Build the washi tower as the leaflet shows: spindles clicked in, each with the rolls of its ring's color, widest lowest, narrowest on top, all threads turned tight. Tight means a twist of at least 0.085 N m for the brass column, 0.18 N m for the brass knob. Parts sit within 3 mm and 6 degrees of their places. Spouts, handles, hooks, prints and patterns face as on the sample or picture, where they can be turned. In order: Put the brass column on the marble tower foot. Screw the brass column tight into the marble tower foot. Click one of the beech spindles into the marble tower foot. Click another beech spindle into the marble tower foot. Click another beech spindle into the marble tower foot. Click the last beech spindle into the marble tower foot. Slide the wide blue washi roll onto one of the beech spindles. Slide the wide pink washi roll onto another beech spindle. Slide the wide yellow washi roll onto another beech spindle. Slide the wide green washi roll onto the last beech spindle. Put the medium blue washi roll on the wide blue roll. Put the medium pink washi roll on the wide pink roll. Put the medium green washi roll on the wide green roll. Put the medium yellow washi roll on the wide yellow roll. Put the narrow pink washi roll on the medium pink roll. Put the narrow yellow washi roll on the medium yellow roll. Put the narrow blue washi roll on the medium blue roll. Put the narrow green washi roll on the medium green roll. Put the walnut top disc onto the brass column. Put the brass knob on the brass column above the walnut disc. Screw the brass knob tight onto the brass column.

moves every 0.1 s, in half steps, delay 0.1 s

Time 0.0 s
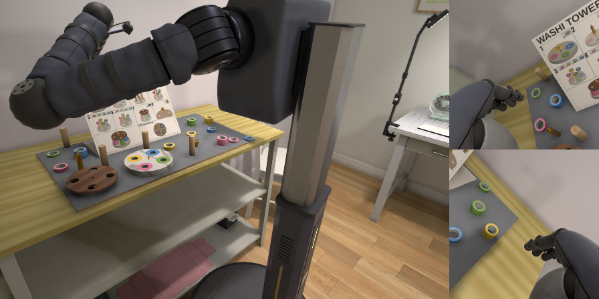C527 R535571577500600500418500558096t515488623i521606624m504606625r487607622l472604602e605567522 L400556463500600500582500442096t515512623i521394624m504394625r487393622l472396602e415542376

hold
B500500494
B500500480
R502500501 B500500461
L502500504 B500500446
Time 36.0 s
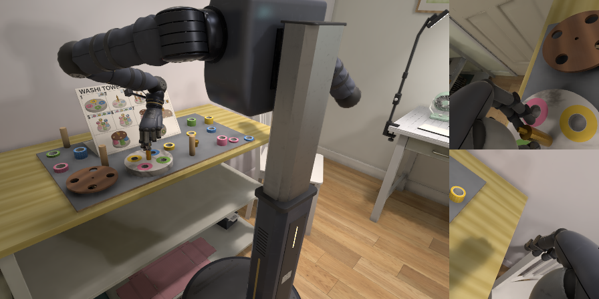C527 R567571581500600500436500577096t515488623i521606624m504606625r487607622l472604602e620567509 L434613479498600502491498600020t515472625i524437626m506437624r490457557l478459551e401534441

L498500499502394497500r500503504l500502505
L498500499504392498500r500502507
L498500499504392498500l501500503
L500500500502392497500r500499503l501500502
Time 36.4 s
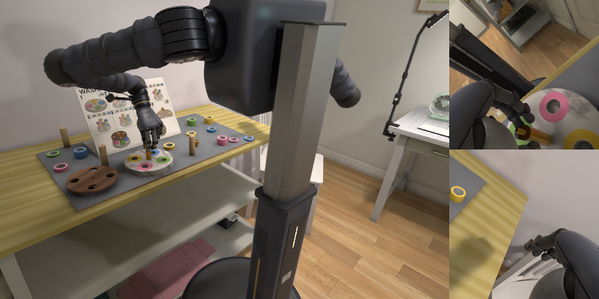C527 R567571581500600500436500577096t515488623i521606624m504606625r487607622l472604602e620567509 L434613479498600502423497564021t516472625i524435626m506436625r490460563l478461556e398537425

L500500500502392497500r500500502e492496408
L498500499504392498500m500499501r500500501l500500502
L501500498504392498500
L501498498504392498500m500499500e505480409
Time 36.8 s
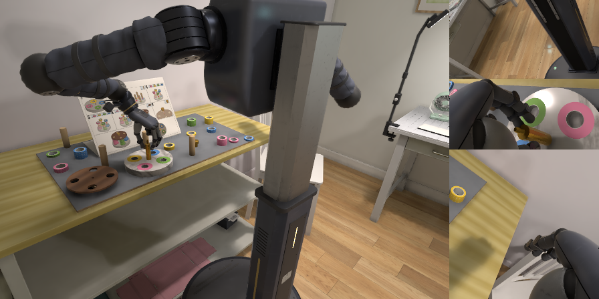C527 R567572581500600500436500577096t515488623i521606624m504606625r487607622l472604602e621567509 L433613479498600502401498488022t516471625i524435626m506435625r490460566l479461558e397536405

L501498498504404498500l500500501
L500500500503418499500
L502500501503426499500
L503500499503430499500e512502458
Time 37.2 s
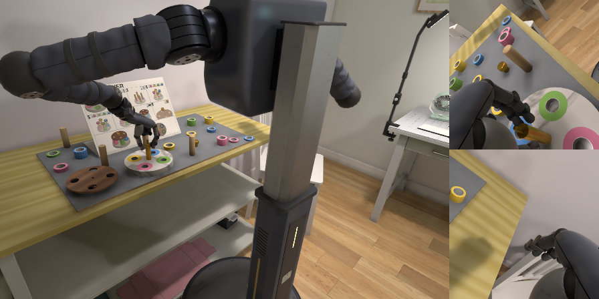C527 R567571581500600500436500577096t515488623i521606624m504606625r487607622l472604602e621567509 L433613479497600501430499428022t516471625i524435626m506434625r490460566l479461559e399533392

L504500498502432497500e520522456
L503500499502432497500e526538458
L501500498501428498500e530548462
L498500499502424501500
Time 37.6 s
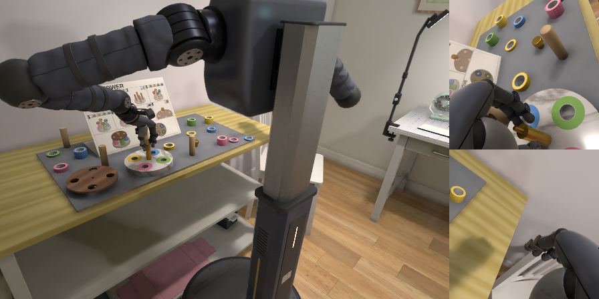C527 R567571581500600500436500577096t515488623i521606624m504606625r487607622l472604602e621567509 L434613479499600502474501403022t516471625i524435626m506434625r490460566l479461559e404540383

L499500502502418501500
L498498503503408499500
L499500502503396499500
L499500502503390499500
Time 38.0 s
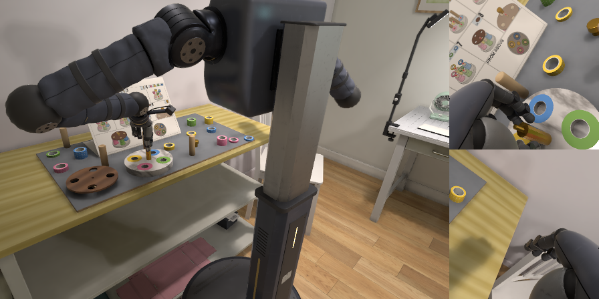C527 R567571581500600500436500577096t515488623i521606624m504606625r487607622l472604602e621567509 L433613479498600502537502407022t516471625i524435626m506434625r490460566l479461559e411554383

L500500500501392498500t499496500i500505500m500503500
L502500501501410498500t499494500i500506500m500505500
L502500501500434500500i500507500
L500502500497464501500t500495500i500502499m500505500e523532535
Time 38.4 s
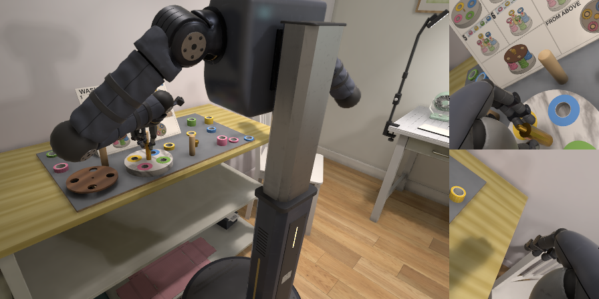C527 R567571581500600500436500577096t515488623i521606624m504606625r487607622l472604602e621567509 L434613479499600503589503454015t514468625i524439626m506438625r490460566l479461559e422573394

L501502498497490501500t501496499i499503499m500500499
L501502498497520501500t502492497i499505498m500501499r500499498l500499498
L500502500499546502500r500500497l501500497
L498500499499574502500t502492498i499507498m500503499l501499497
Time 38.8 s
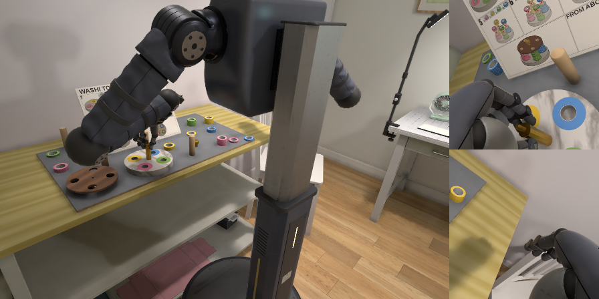C527 R567571581500600500436500577096t515488623i521606624m504606625r487607622l472604602e621567509 L434613479498600502589503454012t515466624i524439626m506439625r490459565l479461558e420570392

L500500500497594501500r500500497l501499498
L500500500497604501500t501492498r500500497l500500498e443394451
L500500500499604502500i498507498m500501500l500500498
L502500501499596502500t498493498r500500497l500500498
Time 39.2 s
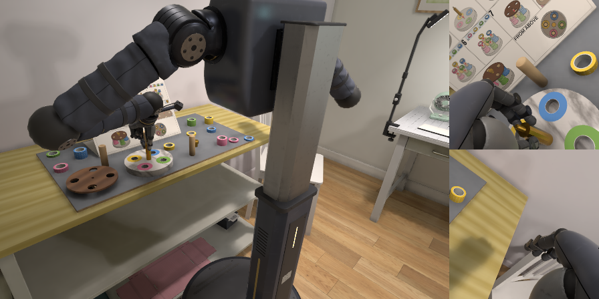C527 R567571581500600500436500577096t515488623i521606624m504606625r487607622l472604602e621567509 L433613479498600501539502408011t517466624i525439626m506441624r491460561l479460555e409550382

L503500499498586499500
L503500499498578499500
L503500499500572500500t495493498r499499499l500499499e474456526
L503500499500570500500
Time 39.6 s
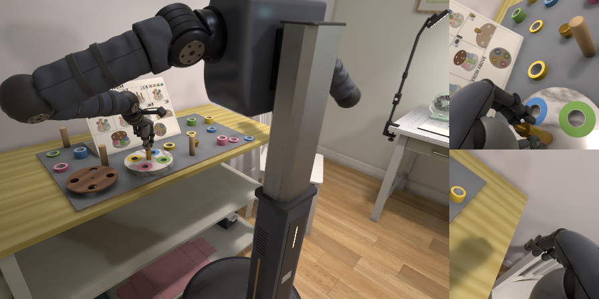C527 R566571581500600500436500577096t515488623i521606624m504606625r487607622l472604602e621567509 L433613479498600502479501402010t519466624i524438626m505442624r491460559l479460553e403538384

L503500499497570501500
L503500499497572501500t494493498i499509498m501499501r500499499
L506500499499576502500
L507500497499582502500i499508498m501497501r500499499
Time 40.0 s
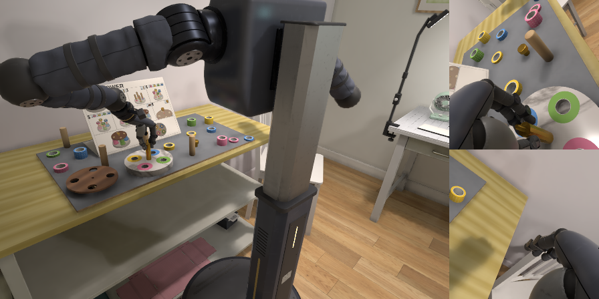C527 R567571581500600500436500577096t515488623i521606624m504606625r487607622l472604602e621567509 L433613480497600502433500425010t517466624i524438627m506443624r490459558l478459553e400536392

L505500496497594501500i499509497
L507500497496604500500i499508498
L507500497496606502500
L503500499498598503500i499505498m500501499
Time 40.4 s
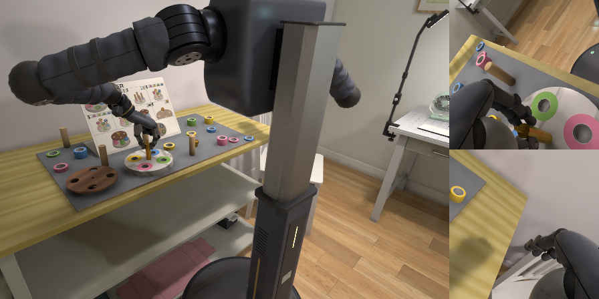C527 R567571581500600500436500577096t515488623i521606624m504606625r487607622l472604602e621567509 L433613479498600502401498486011t516467625i524441626m506439625r490458558l479459553e398541407

L502500501497578501500e500504573
L502500504497554501500i499501499m500503499
L502498504499528502500
hold
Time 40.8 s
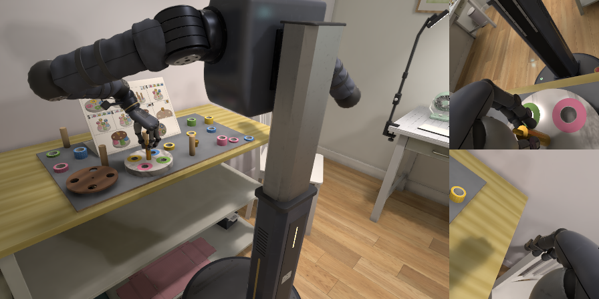C527 R566571581500600500436500577096t515488623i521606624m504606625r487607622l472604602e621567509 L433613479498600502406498535010t518466625i524443625m506439625r490458558l479459553e398541418

L503500502
hold
L503500502500504500500t493489496i500504499m500504498
L503500502500512500500t493483493i499507498m500507497
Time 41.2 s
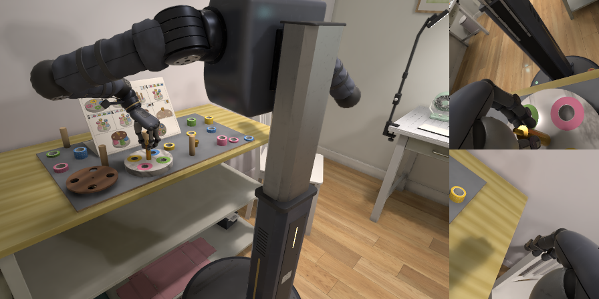C527 R566571581500600500436500577096t515488623i521606624m504606625r487607622l472604602e621567509 L433613479498600502407498537010t518466625i523442625m506439625r490458558l479459553e398541418

L503500502499524502500t493481493i499507498m500508497r500499499l500499499
L505500503501536503500t493481493
L505498503501540503500r500499499
L505498503499534502500t491482493l500500499
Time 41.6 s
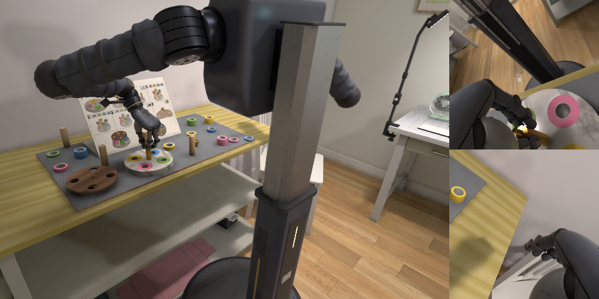C527 R566571581500600500436500577096t515488623i521606624m504606625r487607622l472604602e621567509 L433613479498600502416497555008t520465624i524444625m506440625r490457557l478458552e399541423

L503500502499524502500
L503500502500512500500
hold
Lt489484493i499505498m500506497r500500499
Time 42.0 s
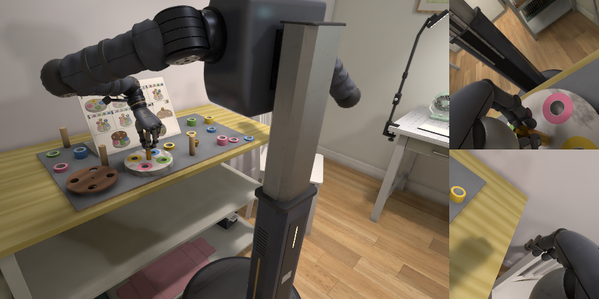C527 R567571581500600500436500577096t515488623i521606624m504606625r487607622l472604602e621567509 L433613479499600502425498566007t521464624i524443625m506441625r490457556l478458551e400542426

hold
Lt493491497i500503499m500504499
L504498500502502501500t499499500i500501500m500501500r500500501
Lt500501500i500499500m500499500
Lt499502500i499497500m500497500
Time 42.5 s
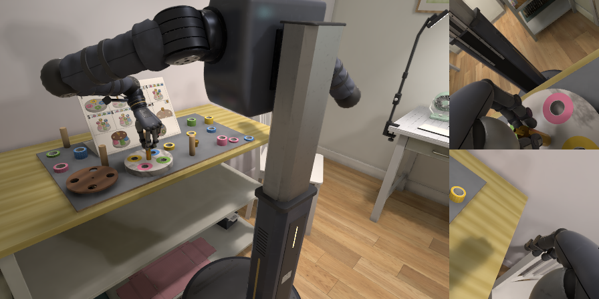C527 R567571581500600500436500577096t515488623i521606624m504606625r487607622l472604602e621567509 L433613479499600502425497566009t523466625i524443625m505441625r490457557l478458551e399542426

L502492501t498503500i500496500m500496500
L502474501t497506500i500492500m500493500r500501501l500501501
L502454501499498502500t495506500i500493500r500501502l500501503
L503436502499492502500t495511499i500489500m501490500
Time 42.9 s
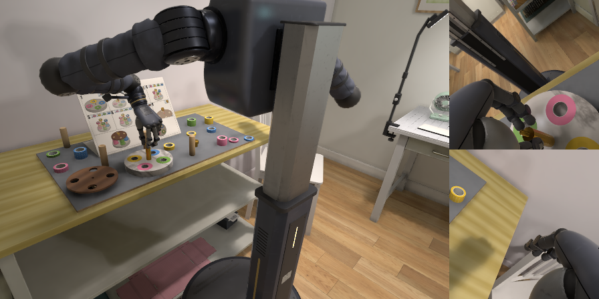C527 R567571581500600500436500577096t515488623i521606624m504606625r487607622l472604602e621567509 L434608479498600502425497566022t520472625i524435625m505434625r490458558l478459552e399540425

L510436506500484500500r500501506l501502503e490470494
L524450515501474498500t498505500i500494500l501501505
L536468522499466497500t498501500
L544482527498462499500r500500502l500500503
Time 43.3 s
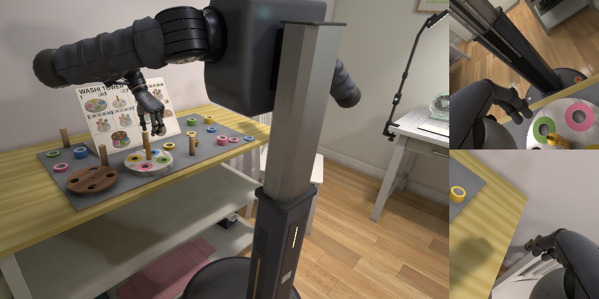C527 R567571581500600500436500577096t515488623i521606624m504606625r487607622l472604602e621567509 L438597482498600502414497552038t516480624i524427625m506426625r490459563l478461557e397536425

L549490531498462499500t499500500r500500502l500500502
L549494531501462498500
L549498531501462498500r500501501
L550502529501462498500r500501501
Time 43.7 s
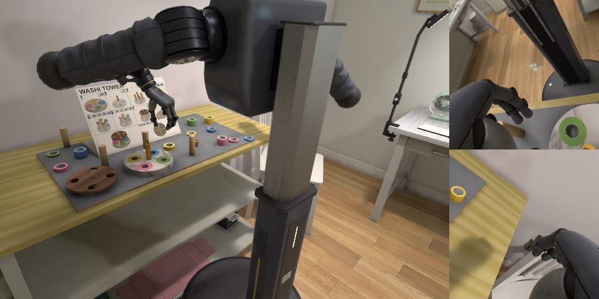C527 R567571581500600500436500577096t515488623i521606624m504606625r487607622l472604602e621567509 L449595489498600501403498526038t515480624i524427625m506426625r490459565l478461559e398538427

L550504529501462498500e505508510
L549506531501464498500e504506512
L548508530500464500500
L549512528500462500500
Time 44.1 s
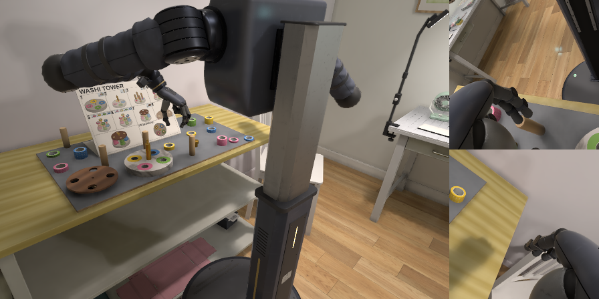C527 R567572581500600500436500577096t515488623i521606624m504606625r487607622l472604602e621567509 L460597495499600500400499498038t515480624i524427625m506426625r490460566l478461559e400540430

L549516528501462498500
L545522526501462498500
L539524524501464498500
L531526519501470498500
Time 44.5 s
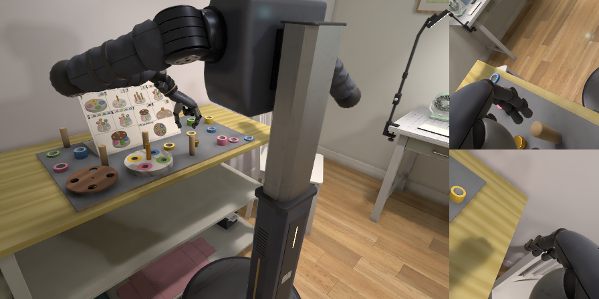C527 R567571581500600500436500577096t515488623i521606624m504606625r487607622l472604602e621567509 L469601501499600500404499470038t515480624i524427625m506426625r490460566l478461559e402544432

L519524512501478498500
L508520505500486500500
L504512500500490500500
L500506500
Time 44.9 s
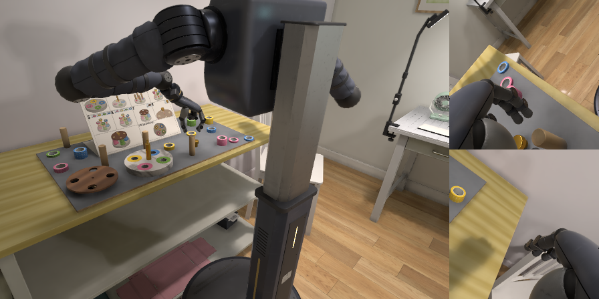C527 R567571581500600500436500577096t515488623i521606624m504606625r487607622l472604602e621567509 L472605503500600500409500458038t515480624i524427625m506426625r490460566l478461559e403547432

hold
hold
hold
L500510500i500501500m500501500
L500520500t500495500i500502500m500502500r500500499
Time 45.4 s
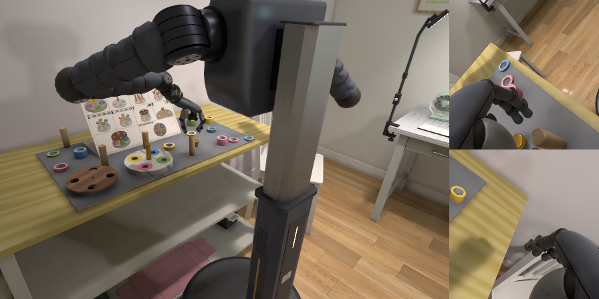C527 R567571581500600500436500577096t515488623i521606624m504606625r487607622l472604602e621567509 L472606503500600500409500458038t515480624i524427625m506426625r490460566l478461559e403548432

L501528498t500497500i500503500m500503500r499500500
L498530499i500501500m500501500
L498526499t500494499i499503500m500503500r500500499l501500499
L500522500t500499500i500501500m500501500r501500500l501500500
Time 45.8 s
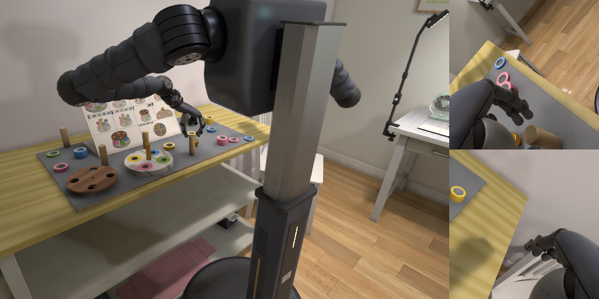C527 R567571581500600500436500577096t515488623i521606624m504606625r487607622l472604602e621567509 L472612503500600500409500458033t515477624i524429625m506429625r490460566l478461559e405550432

L500514500t500495499i500503499m500502499r500500499l500500499
L500508500t500500501i500501500m500501500r500500501l500500501
L500504500500502500500t500496500i500502500m500502500r500499499l500500499
Lt500498501i500503501m500503501r500500501l500500501
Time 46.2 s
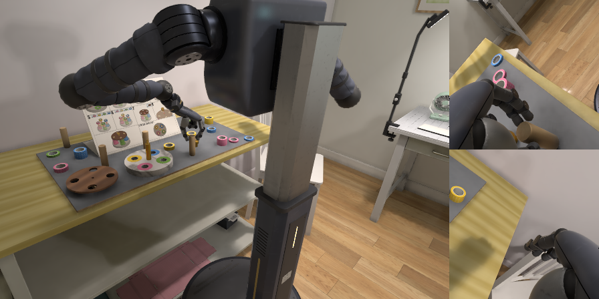C527 R567571581500600500436500577096t515488623i521606624m504606625r487607622l472604602e621567509 L472615503500600500409500458027t515473624i524432625m506431625r490460566l479461559e405552432

Lt500496500i500504500m500504500
L500498500t500496500i500504500m500504500
Lt500498500i500505500m500505500
Lt500501500i500501500
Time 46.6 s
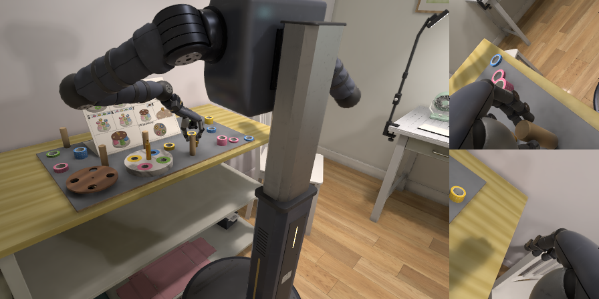C527 R567571581500600500436500577096t515488623i521606624m504606625r487607622l472604602e621567509 L472615503500600500409500459020t515470625i524435626m506435625r490460566l478461560e405551432

Lt500495498i500501499m500500499
Lt501489497i499502499m500501499r500499498l501500498
Lt501488497i499504499m500502499r500500497
Lt501492498i499504499m500503499r500500497l501500497
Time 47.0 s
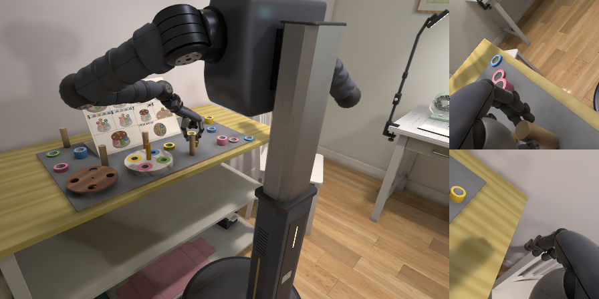C527 R567571581500600500436500577096t515488623i521606624m504606625r487607622l472604602e621567509 L472615503500600500409500459019t515469624i524435625m506435625r490460565l479461559e405551432

L500496500i499505498m500504498r500500497
L498480499r500500497l501500498e492484502
L492462497r500500497l501500498
L469456493500498500500i500505499r500500497l500500498
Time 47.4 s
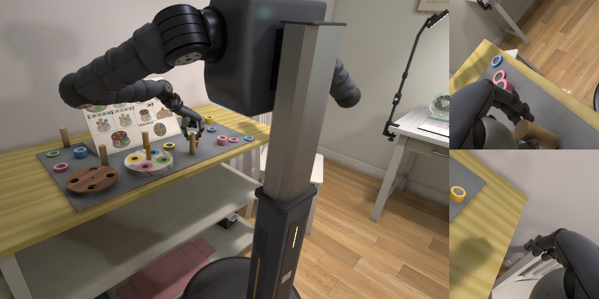C527 R567571581500600500436500577096t515488623i521606624m504606625r487607622l472604602e621567509 L472612503500600500409500459019t515469624i523435625m506436625r490460561l479461556e404549432

L441458485500496500500t501492498l500500498
L418470477500494500500r500499497l500500498
L404484476500494500500t501491498l500499498
L398494474500496500500i499505499l500499498
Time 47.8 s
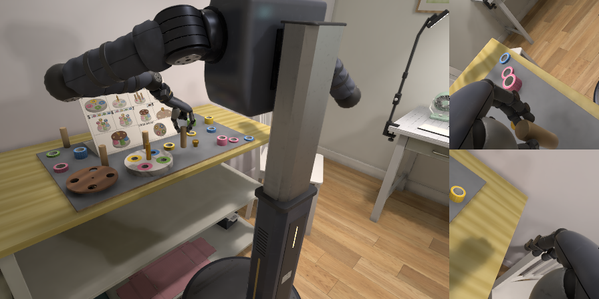C527 R567571581500600500436500577096t515488623i521606624m504606625r487607622l472604602e621567509 L458604499500600500410500456018t515469624i524435625m506436625r490460558l479460553e399542420

L400502475500496500500r499499499
L417508479500496500500m500504499l500499499
L435510483500496500500
L457510490r500499499l500499499
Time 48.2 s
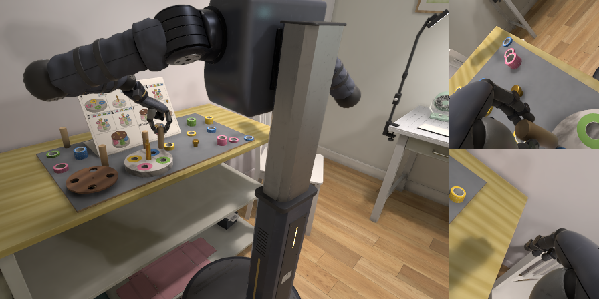C527 R567571581500600500436500577096t515488623i521606624m504606625r487607622l472604602e621567509 L439605495500600501412500453018t515469624i524435625m507435625r490459557l478459551e398540410

L474510493499498502500t501490497e497490493
Li499506498r500499499e498494499
L497502501m499505498r500499499
hold
